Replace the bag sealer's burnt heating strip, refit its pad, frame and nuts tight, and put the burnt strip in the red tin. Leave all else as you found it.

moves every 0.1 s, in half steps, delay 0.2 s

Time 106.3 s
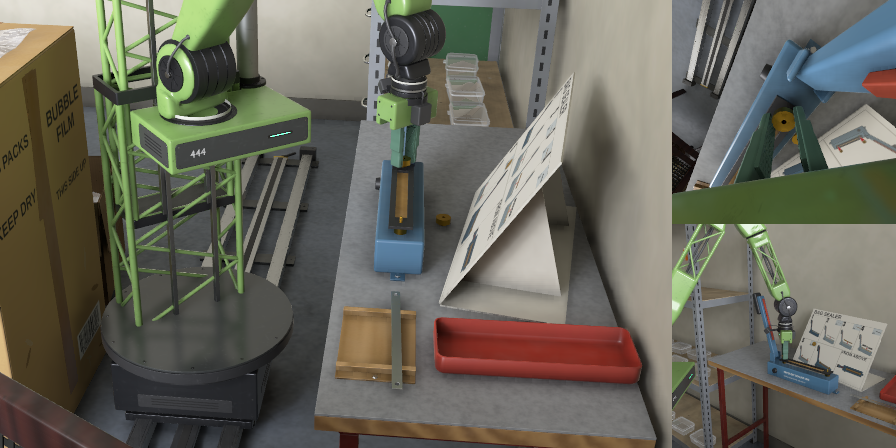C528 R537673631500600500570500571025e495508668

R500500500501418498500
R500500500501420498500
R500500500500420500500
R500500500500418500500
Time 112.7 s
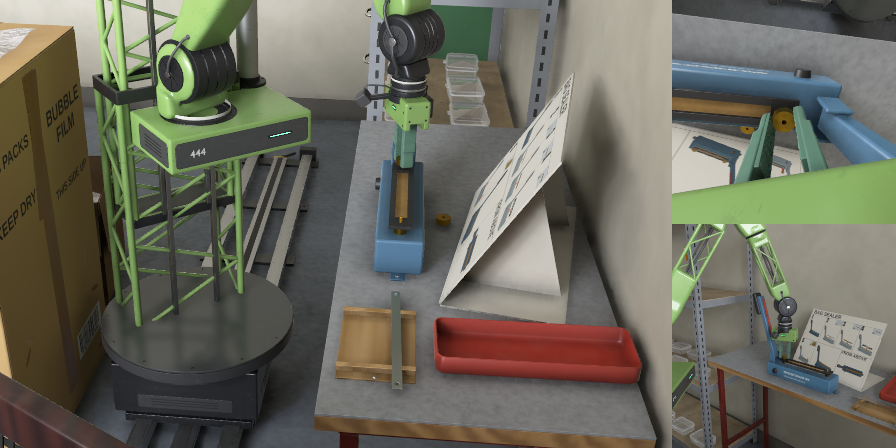C528 R537673631500600500458500591025e495508668

R500498500500420500500
R500498500500420500500
R500498500500418500500
R500498500500418500500
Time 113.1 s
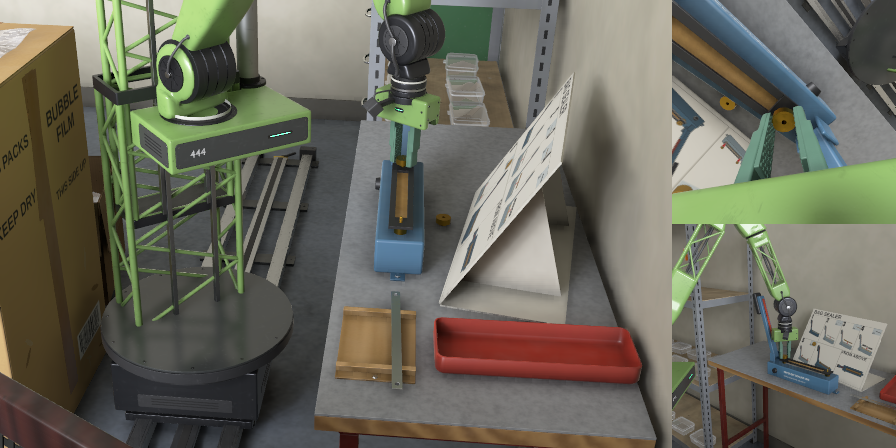C528 R537673631500600500413500550025e495508668

R500498500500418500500
R500498500500420500500
R500498500502420501500
R500498500502422501500
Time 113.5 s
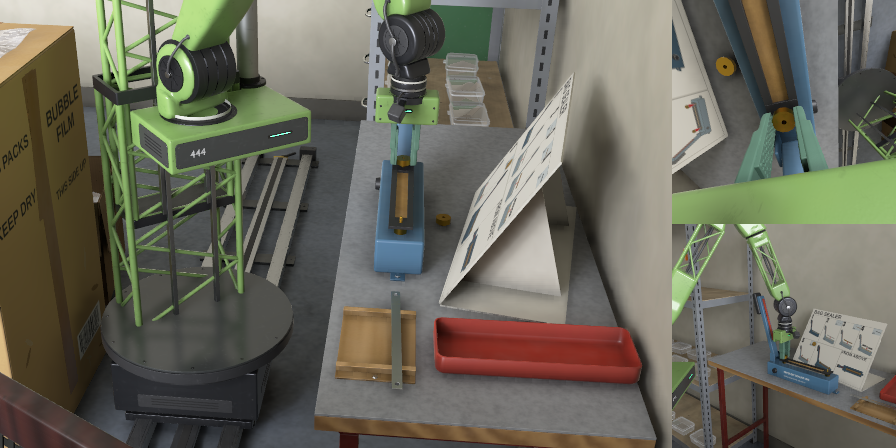C528 R537673631500600500400500498025e495508668

R500498500500430500500
R500498500500444500511
R500498500500470500500
hold
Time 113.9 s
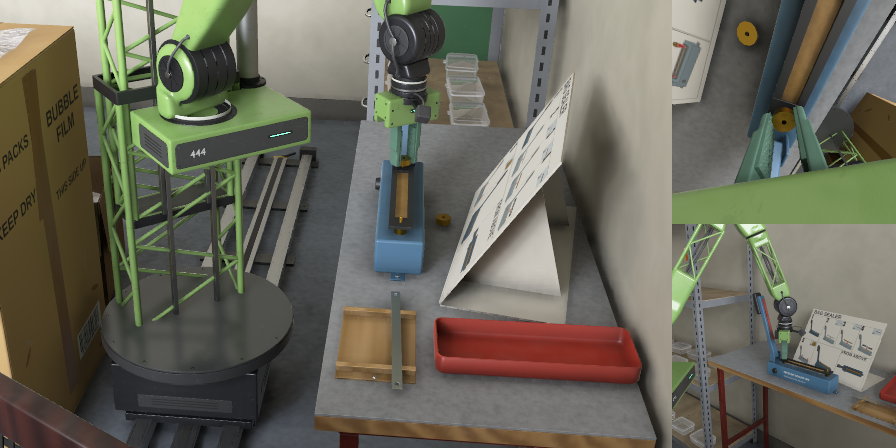C528 R537673631500600500416500446025e495508668

hold
R500502500500510500500
R500500500500540500500
R500500500500570500500
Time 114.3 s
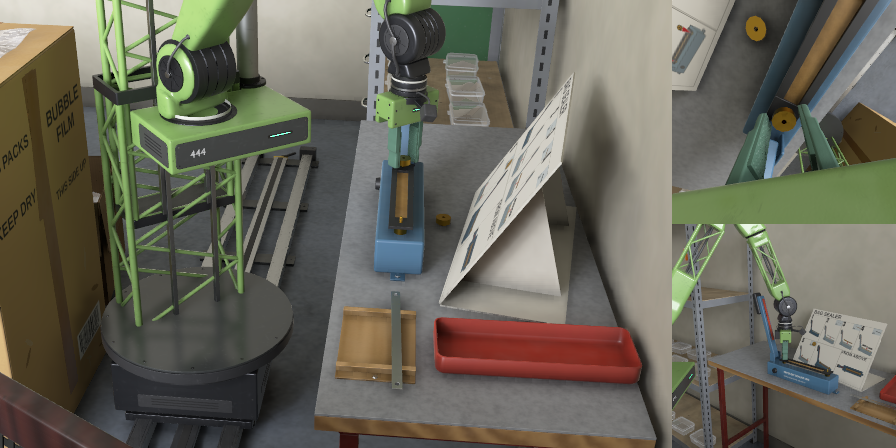C528 R537672631500600500419500441036e495508668

R500500500500580500500
R500500500500582500500
R500500500500582500500
R500500500500580500500
